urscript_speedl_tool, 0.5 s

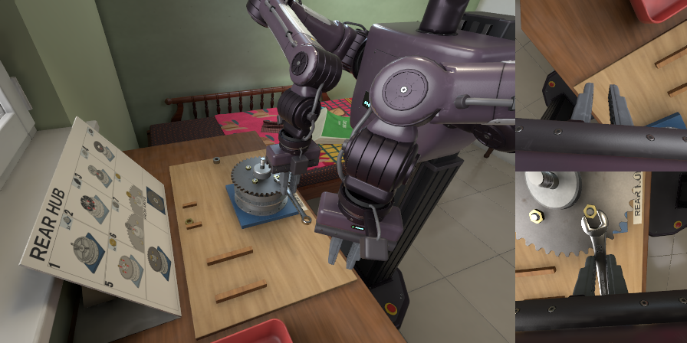R 85 420 476, 0 100 0, 95 0 31, 14. L 152 384 259, 0 100 0, -96 0 29, 19. Base. Camera 552, 1 61 79, 100 -2 0

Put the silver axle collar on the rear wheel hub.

speedl(in_tool([-0.016, -0.104, -0.020, 0.01, -0.01, 0.44]), a=5) # right
rq_move(240) # right
speedl(in_tool([0.001, 0.000, 0.000, 0.00, 0.00, 0.00]), a=5) # left
rq_move(211) # left
set_base([0.000, 0.000, 0.000])
